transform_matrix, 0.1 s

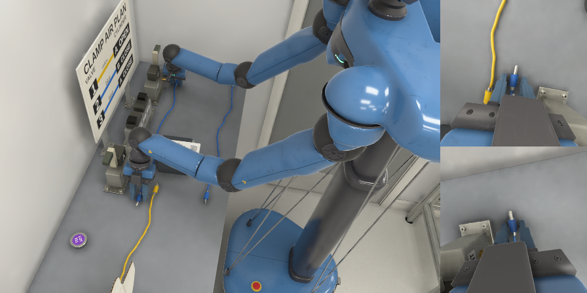R 597 -464 16, 1 -35 -94, -100 -2 0, 26. L 584 136 16, -1 34 -94, 100 2 0, 30. Base. Camera 295 773 1109, 4 -64 -77, -98 -16 8
right matrix: 0.022 -1.000 0.008 0.597 -0.936 -0.024 -0.350 -0.464 0.350 0.000 -0.937 0.016; gripper: 0.026
left matrix: -0.022 1.000 -0.011 0.584 0.939 0.025 0.342 0.136 0.343 -0.003 -0.939 0.016; gripper: 0.030
base: 0.000 0.000 0.000

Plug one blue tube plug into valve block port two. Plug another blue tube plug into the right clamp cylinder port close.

right matrix: 0.022 -1.000 0.010 0.598 -0.936 -0.024 -0.351 -0.465 0.351 -0.001 -0.936 0.015; gripper: 0.000
left matrix: -0.021 1.000 -0.014 0.585 0.940 0.024 0.342 0.136 0.342 -0.006 -0.940 0.014; gripper: 0.000
